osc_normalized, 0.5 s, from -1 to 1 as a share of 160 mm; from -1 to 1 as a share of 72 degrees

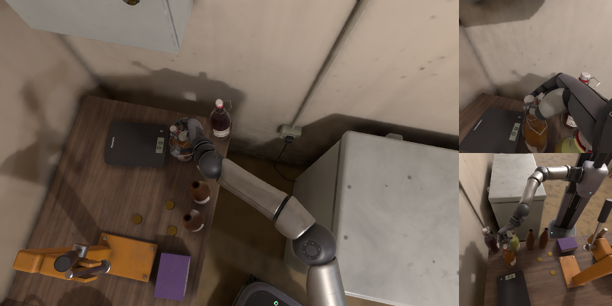R 710 -463 246, 77 22 -60, 28 -96 0, 9, tips 13 24 104, 13 52 106, 5 38 53, -8 36 46. Camera 416 -283 1037, 15 -24 -96, -85 -52 0

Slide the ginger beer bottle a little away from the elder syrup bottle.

[-0.002, 0.000, 0.001, 0.000, 0.000, 0.000, 0.32, -0.007, -0.122, 0.008, -0.005, 0.141, 0.005, 0.000, -0.010, 0.019, 0.000, -0.010, 0.026]
